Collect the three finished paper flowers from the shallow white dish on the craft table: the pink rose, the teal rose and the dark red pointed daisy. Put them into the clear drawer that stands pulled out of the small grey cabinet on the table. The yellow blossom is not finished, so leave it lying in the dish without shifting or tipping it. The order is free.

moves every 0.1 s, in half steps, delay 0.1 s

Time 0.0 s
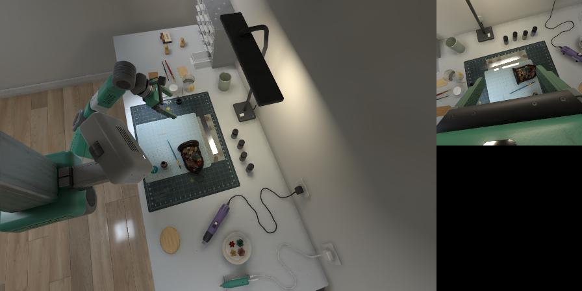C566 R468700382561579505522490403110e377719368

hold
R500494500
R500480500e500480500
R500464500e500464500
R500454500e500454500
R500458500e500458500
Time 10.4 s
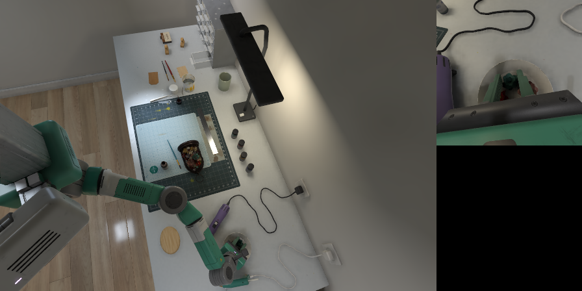C566 R549785253547572551573500432032e473713290

R488432493500518500490
R483446493501528498500
R483470493503534499500
R482484492503538499500
R483486493501538498504
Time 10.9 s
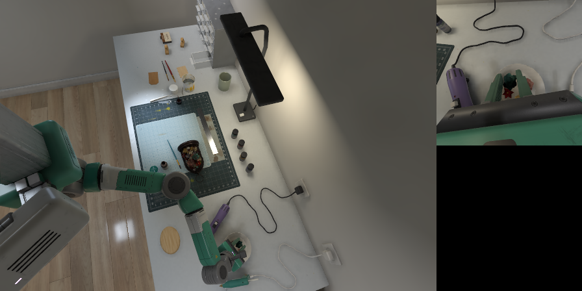C566 R546773251558571540557500418027e475706304

R483484493501538498500
R483486493501540498500
R483486493501538498500
R483486493501538498500
R483486493501538498500
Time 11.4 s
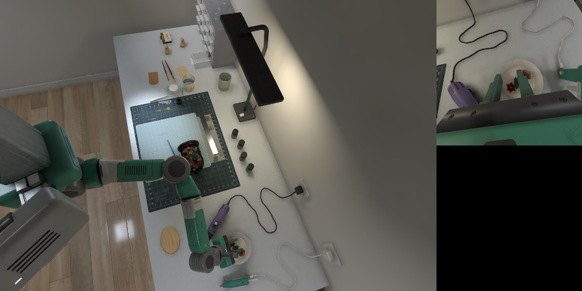C566 R541770249569570520527500404032e475701317

R484484491499540497500
R483486493499540497500
R483484493499538497500
R483486493500538500500
R483486493500538500500
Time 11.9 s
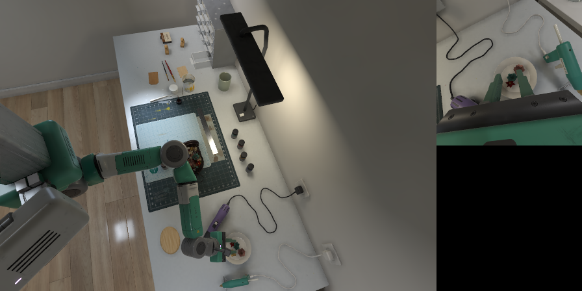C566 R537766248573568496494500400032e472696330

R483486493499538497500e486472542
R483486493499538497500
R483484493499540497500
R483484493498540499500
R483484493498540499500
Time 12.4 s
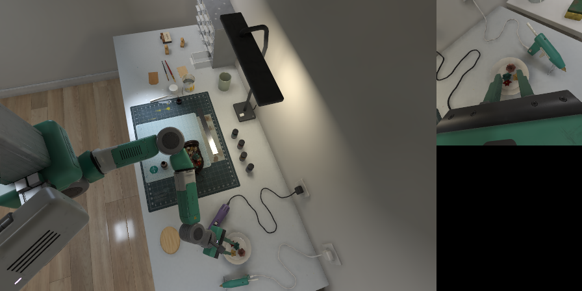C566 R533762246569567471461501408032e468689340

R484484491498538499500e486464525
R483486493498538499500e488456521
R483486493498538499500
R483486493498540499500e489460512
R483488493498538499500e492464507
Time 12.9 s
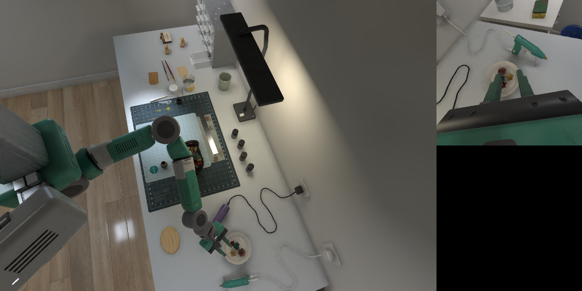C566 R529758244556565450433500426032e465680345

R485486494498534499500
R489484494498526499500
R493494496498516499500
hold
hold
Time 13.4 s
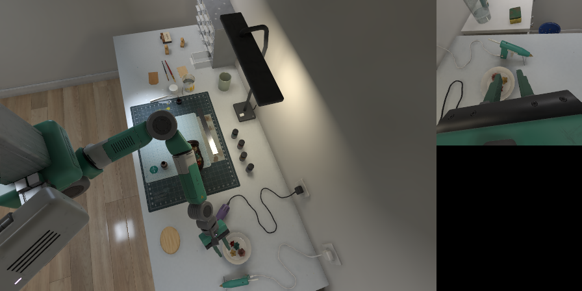C566 R526756242544564437418500443032e464672344

hold
R528522499500488500513
R556544499500474500500
R576562499500466500500
R578564500500464500500e517594468
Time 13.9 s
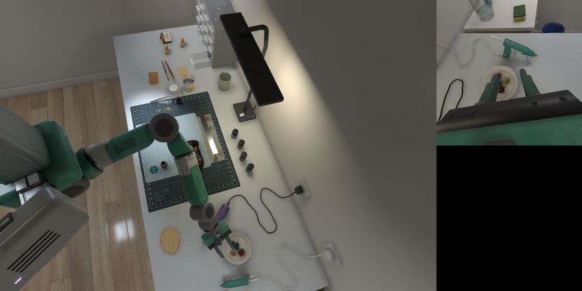C566 R533761242550564442424500434045e467684342

R574560502500464500500e516582463
R565552502500468500500e510574465
R540536502502480501500e506550476
Re500522491
Re501504498
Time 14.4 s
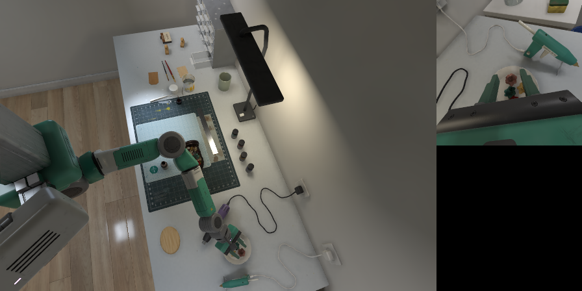C566 R547773242562565455441500419045e469698335

hold
hold
hold
hold
R510526494498500499500
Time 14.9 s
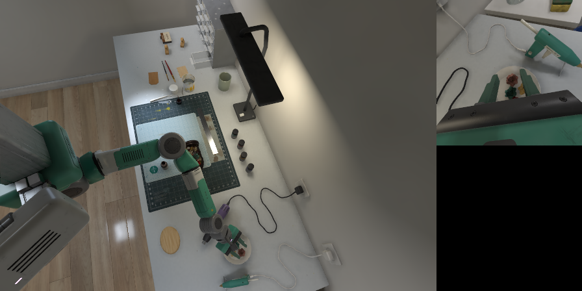C566 R547773243562565456442500419045e469698335

R518552487e503544474
R518564487e503548470
R511556492e499544477
R505540498501498498500e495536488
R501524498501498498493e499520490
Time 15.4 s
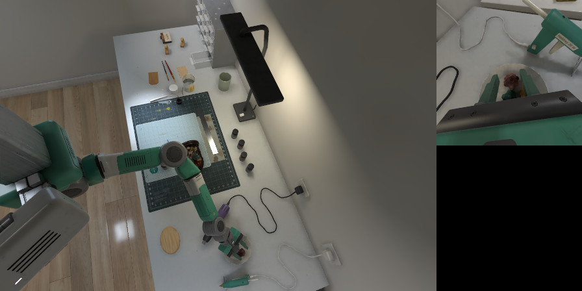C566 R551786241562564455442500418045e470708330

R501512498e497512496
R502508501e498506499
hold
R500502500
hold
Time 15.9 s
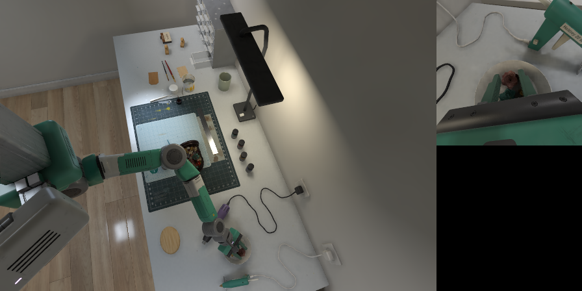C566 R551787240563564456443500418038e469710329

R500500500500500500497
hold
R500500500500500500490
hold
R500500500500500500495
hold
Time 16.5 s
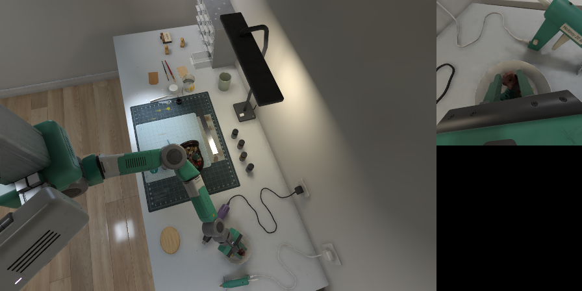C566 R551788240563564456443500418031e469710329

R500500500500500500490
hold
hold
R500500500500500500503
hold
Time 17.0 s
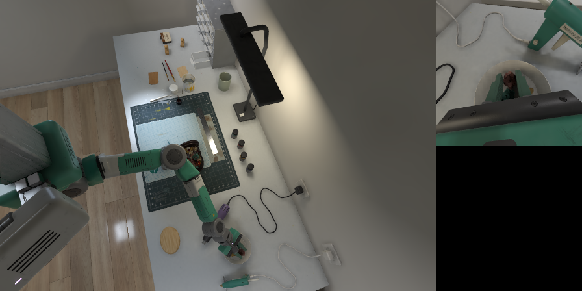C566 R551788240563564456443500418027e469710329

hold
R499486502
R496468503
R489444508500502500500
R479426513500506500500e502430533
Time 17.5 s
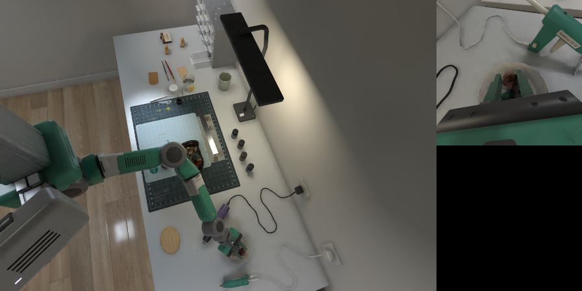C566 R550782241563564456442500418032e469706331

R463418525500514500500e492416552
R448422533500520500500e484408558
R437428540499524502500e474404563
R432432540501526503500
R439438540501526503500
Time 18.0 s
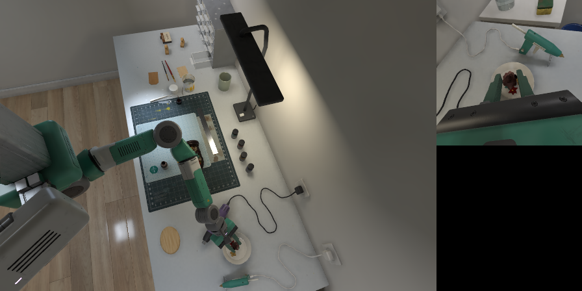C566 R537763249555564446430500429032e465684345

R448450533500522500500
R466468520499514502500
hold
hold
hold
